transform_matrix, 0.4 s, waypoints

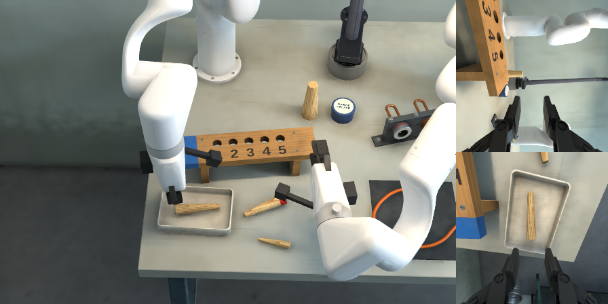R 523 -329 106, -1 4 -100, 95 31 1, 40. L 418 -33 150, -96 -29 0, 0 0 100, 36. Camera 1401 -33 1436, -59 -12 -80, -19 98 -1
right matrix: -0.313 0.950 -0.009 0.523 0.949 0.313 0.045 -0.329 0.045 0.006 -0.999 0.106; gripper: 0.040
left matrix: 0.290 -0.002 -0.957 0.418 -0.957 0.003 -0.290 -0.033 0.004 1.000 -0.001 0.150; gripper: 0.036

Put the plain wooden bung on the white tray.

right matrix: -0.312 0.950 -0.016 0.523 0.949 0.312 0.046 -0.330 0.049 -0.001 -0.999 0.156
